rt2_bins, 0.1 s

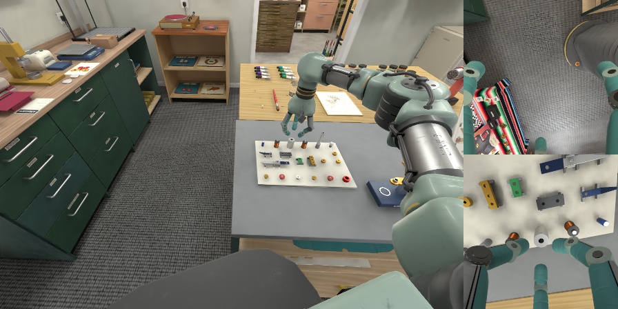R 595 -440 92, 0 0 -100, 89 46 0, 34, tips 0 -25 146, 21 13 147, -22 13 146. L 336 444 397, 0 0 -100, 0 -100 0, 142, tips 0 82 147, 71 -41 147, -71 -41 147. Base. Head -18 45. Camera 103 -25 565, 67 -22 -71, -31 -95 0

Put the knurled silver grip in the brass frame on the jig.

0 128 128 124 128 128 128 193 128 128 128 128 128 128 128 128 128 128 128 128 128 128 128 0 128 128 128 128 128 128 128 128 128 128 128 128 128 128
